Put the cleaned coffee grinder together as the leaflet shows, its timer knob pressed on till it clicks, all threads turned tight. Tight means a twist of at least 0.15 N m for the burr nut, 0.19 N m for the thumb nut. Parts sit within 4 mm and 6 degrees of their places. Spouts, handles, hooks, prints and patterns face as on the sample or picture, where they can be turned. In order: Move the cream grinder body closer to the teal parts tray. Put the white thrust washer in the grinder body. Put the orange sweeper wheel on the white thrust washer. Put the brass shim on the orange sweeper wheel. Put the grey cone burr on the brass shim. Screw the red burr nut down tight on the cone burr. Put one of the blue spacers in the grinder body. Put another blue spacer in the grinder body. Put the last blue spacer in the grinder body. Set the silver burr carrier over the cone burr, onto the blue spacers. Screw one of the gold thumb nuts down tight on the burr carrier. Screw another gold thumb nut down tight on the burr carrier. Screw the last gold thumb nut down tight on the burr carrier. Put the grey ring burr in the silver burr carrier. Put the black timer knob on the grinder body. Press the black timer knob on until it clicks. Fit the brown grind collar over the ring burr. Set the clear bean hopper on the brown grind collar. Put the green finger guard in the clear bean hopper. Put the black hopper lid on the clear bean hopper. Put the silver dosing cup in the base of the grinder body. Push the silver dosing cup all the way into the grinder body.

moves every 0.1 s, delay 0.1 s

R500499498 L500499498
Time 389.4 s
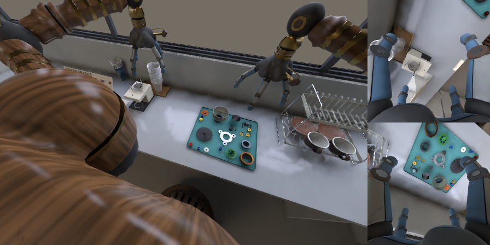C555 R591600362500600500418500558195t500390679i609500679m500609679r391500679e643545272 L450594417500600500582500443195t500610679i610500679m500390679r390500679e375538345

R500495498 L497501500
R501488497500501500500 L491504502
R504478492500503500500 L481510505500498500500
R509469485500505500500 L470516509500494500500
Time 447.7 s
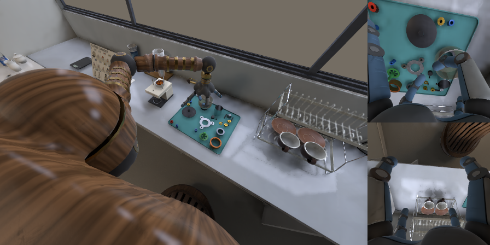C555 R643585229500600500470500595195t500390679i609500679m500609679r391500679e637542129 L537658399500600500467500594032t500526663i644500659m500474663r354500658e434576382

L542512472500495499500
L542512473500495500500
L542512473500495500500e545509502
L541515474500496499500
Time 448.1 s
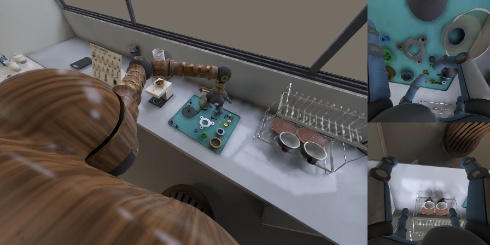C555 R643585229500600500470500595195t500390679i609500679m500609679r391500679e637542129 L556664387499600500459500591032t500526663i644500659m500474663r354500658e453581384

L538519476500497499500
L527524482500498499500
L515527489
L505520496e509509497
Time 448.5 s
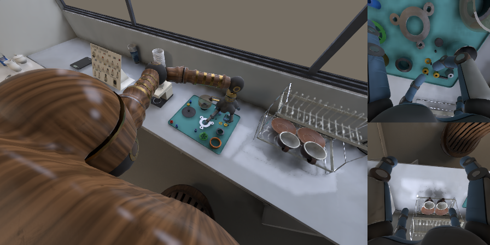C555 R643585229500600500470500595195t500390679i609500679m500609679r391500679e636542129 L569674379499600500456500590032t500526663i644500659m500474663r354500658e466589382

L500511499500499499500
L499504500
hold
hold
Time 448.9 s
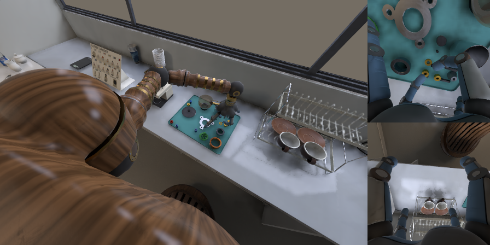C555 R643585229500600500470500595195t500390679i609500679m500609679r391500679e637542129 L570678379500600500455500589032t500526663i644500659m500474663r354500658e467590382

hold
hold
L497499500
L497500501
hold
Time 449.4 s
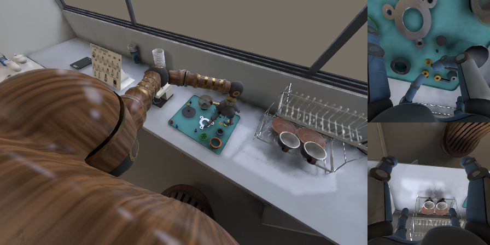C555 R643585229500600500470500595195t500390679i609500679m500609679r391500679e636542129 L569678379500600500455500589032t500526663i644500659m500474663r354500658e466590382

L498499500
hold
hold
L499504499
L499510499
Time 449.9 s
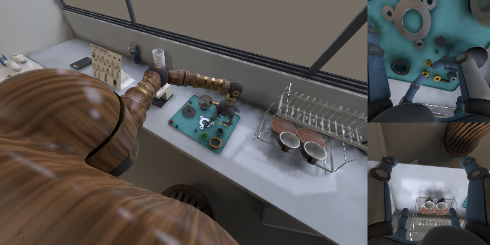C555 R643585229500600500470500595195t500390679i609500679m500609679r391500679e637542129 L569678379500600500455500589032t500526663i644500659m500474663r354500658e466590382

L498516499
L498519499
L499516499
L499511499
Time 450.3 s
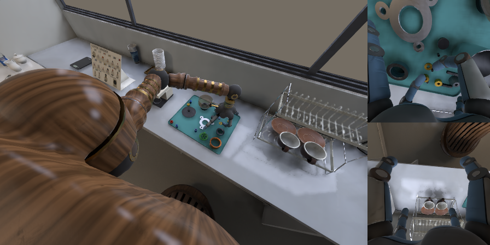C555 R643585229500600500470500595195t500390679i609500679m500609679r391500679e637542129 L569685379500600500455500589032t500526663i644500659m500474663r354500658e467595380

L498508499
L498506500
L499503500
hold
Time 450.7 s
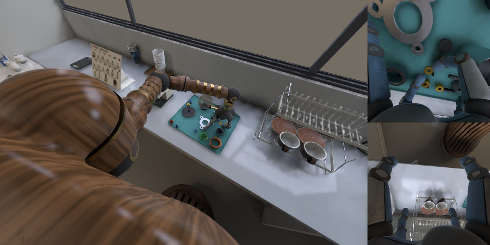C555 R643585229500600500470500595195t500390679i609500679m500609679r391500679e637542129 L569688379500600500456500590030t500525662i644500659m500475663r354500658e467596380

L498501500500500500500
Lt500502501
Lt500501501m500501500
Lt500496501m500505500
L498500500
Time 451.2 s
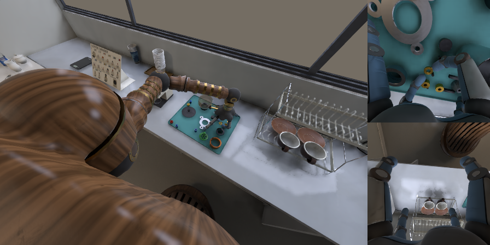C555 R643585229500600500470500595195t500390679i609500679m500609679r391500679e637542129 L569689379499600501456499590030t500524662i644500659m500475663r354500658e467596380

L498499499t500496501m500505500
Lt500495500m500506500
Lt500495500m500505500
Lt500494500m500506500
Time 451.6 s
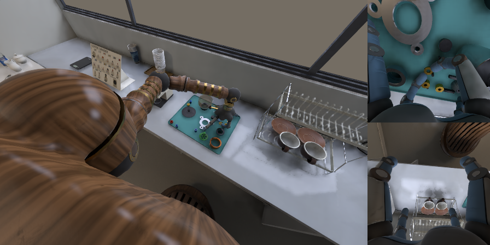C555 R643585229500600500470500595195t500390679i609500679m500609679r391500679e636542129 L569688379500600500456499590017t500518663i644500659m500482664r354500658e467596380

Lt500499499m500503498
Lt500497496i499500501m499506495r504500504
L499500500i495500504r507500506
Lt500496497i492500506m499507495r508500506
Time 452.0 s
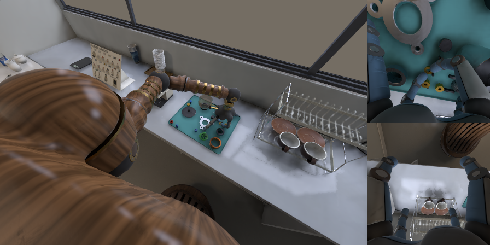C555 R643585229500600500470500595195t500390679i609500679m500609679r391500679e637542129 L569688379500600500456500590015t500517663i644500660m500483664r356500659e467596380

Lt500496498i493500506m500506496r508500506
Lt500497499i493500505m500505497r508500506
Lr508500505
Li498500501r505500503
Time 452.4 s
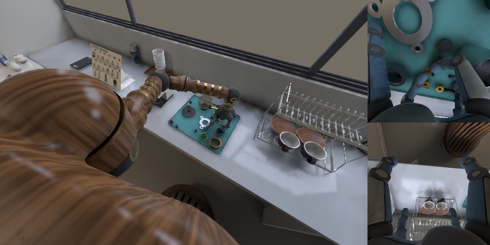C555 R643585229500600500470500595195t500390679i609500679m500609679r391500679e637542129 L569688379500600500456500590015t500517664i635500667m500483664r365500667e467596380

Li498500501
Li497500502
Li496500503m499505497
Lt500496497i495500503m499506496r505500503
Li495500503r506500504
L498498500i494500504m499507496r508500505
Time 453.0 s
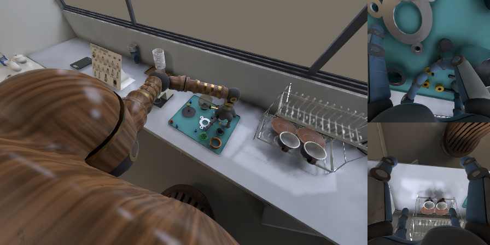C555 R643585229500600500470500595195t500390679i609500679m500609679r391500679e637542129 L569688379500600500456500590015t500517664i633500668m500483664r367500667e467596380

L498496500i492500505r508500505
L499492500i492500505r508500505
L499489499i496500502m500505497r505500503
L499487499r501500500
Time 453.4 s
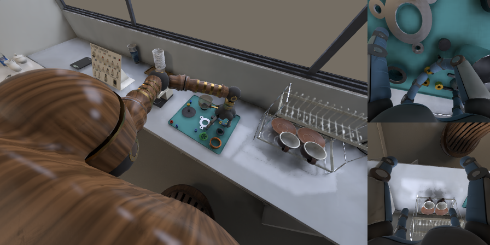C555 R643585229500600500470500595195t500390679i609500679m500609679r391500679e637542129 L569685379500600500456500590015t500517664i625500673m500483664r375500673e466594380

L499487499t500497498i503500498r497500498
L499491500i504500498r495500497
L498496500i504500497r495500497
Li503500498
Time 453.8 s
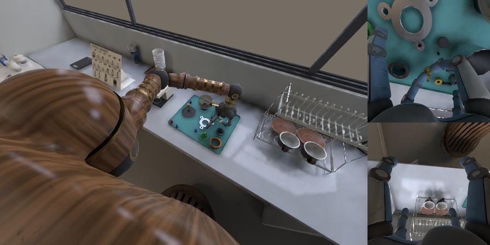C555 R643585229500600500470500595195t500390679i609500679m500609679r391500679e637542129 L569681379500600500456500590015t500517664i628500670m500483664r371500670e466593381

L499499500
hold
hold
L498493500
L497486501
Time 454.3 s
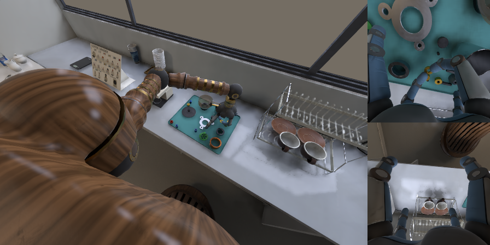C555 R643585229500600500470500595195t500390679i609500679m500609679r391500679e636542129 L569680379500600500456500590015t500517664i630500669m500483664r370500669e466592381

L492476504500501500500e494486504
L486468507500502500500e488480506
L478465512500503500500e479479506
L469467517499503500500
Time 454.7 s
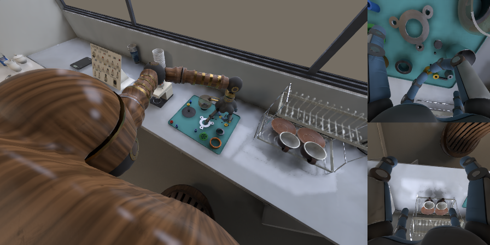C555 R643585229500600500470500595195t500390679i609500679m500609679r391500679e636542129 L563668382500600501458499591015t500517664i630500669m500483664r370500669e459585383

L463472522499503500500
L460478524500504500500t500496497i499500501m499506496r501500501
L459481525500504500500i497500502r503500502e465486499
L458485525499503500500i495500503m499507495r505500503e466485498
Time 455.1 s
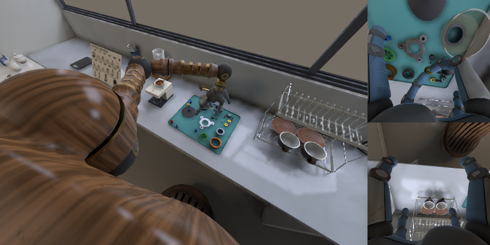C555 R643585229500600500470500595195t500390679i609500679m500609679r391500679e637542129 L547657393501600500463500593015t500517664i629500670m500483664r371500670e443578383

L457487525500503501500i494500503r506500503
L457487525500504501500i495500503r505500503
L457486526500504500500i496500502r504500502
L457487526500503500500e469491492
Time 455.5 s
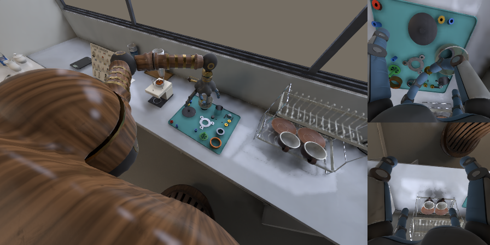C555 R643584229500600500470500595195t500390679i609500679m500609679r391500679e637542129 L528651404500600500469500595015t500517664i623500673m500483664r377500673e426574381

L457487526500503500500e472489492
L457487525500504501500e473491491
L457487525500504501500e475490491
L458487525500503500500e477490491
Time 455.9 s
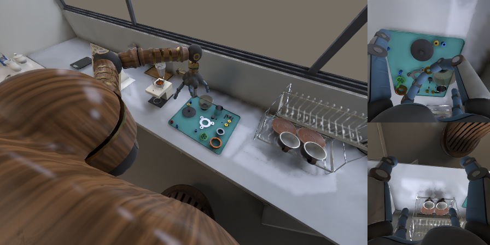C555 R643585229500600500470500595195t500390679i609500679m500609679r391500679e637542129 L510646416500600500474500597015t500517664i622500674m500483664r379500674e413570376

L458487525500503500500e477491490
L457487525500503501500
L457486525501503501500
L458486525501504500500
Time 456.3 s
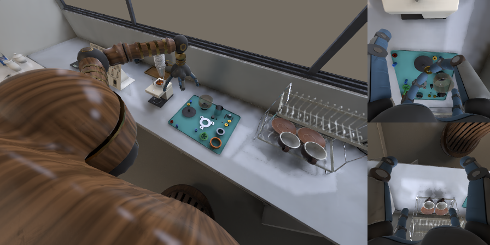C555 R643584229500600500470500595195t500390679i609500679m500609679r391500679e637542129 L491640427500600500479500598015t500517664i622500674m500483664r379500674e403566371

L458487525500504500500e486492492
L457487525500503500500e489490494
L457488525501503501500e490492494
L458490525501504501500e492496495
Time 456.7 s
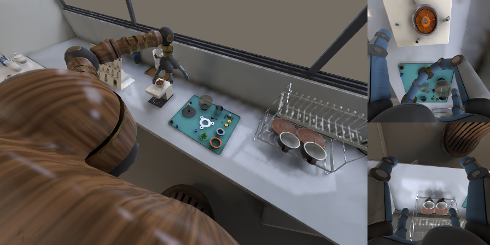C555 R644585229500600500470500595195t500390679i609500679m500609679r391500679e637542129 L472635439500600500485500599015t500517664i622500674m500483664r379500674e396563367

L458493525501503500500e493495496
L460499524500502500500e496499497
L468505519e498503498
L478512512
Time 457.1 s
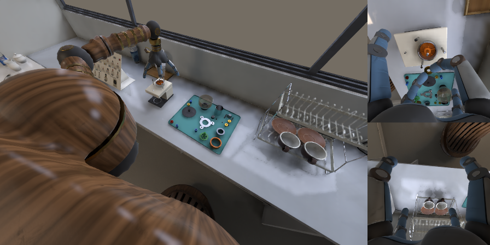C555 R644584229500600500470500595195t500390679i609500679m500609679r391500679e638542129 L455634450501600499489501599015t500517664i622500674m500483664r379500674e393563366

L489512505501500501500
L496508501i501500499m500505497r498500499
Lt500497498i504500498r496500498
L500500498i506500497r494500497
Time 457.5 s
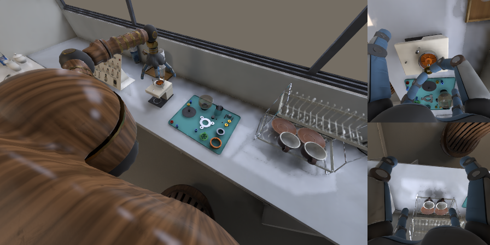C555 R644585229500600500470500595195t500390679i609500679m500609679r391500679e637542129 L452639451500600500489500599015t500517664i623500673m500483664r377500673e393565365

Li506500497r494500497
Li505500497r495500497
hold
hold
L501499498
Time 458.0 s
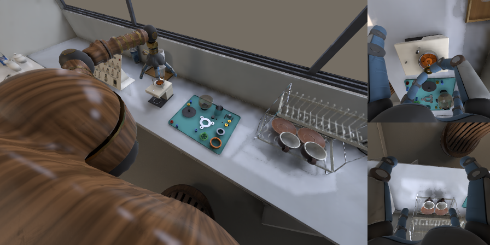C555 R644585229500600500470500595195t500390679i609500679m500609679r391500679e637542129 L452639451500600500489500599015t500517664i630500669m500483664r370500669e393565365

L502499498i501500499r498500499
hold
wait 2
L500500498
L500502498
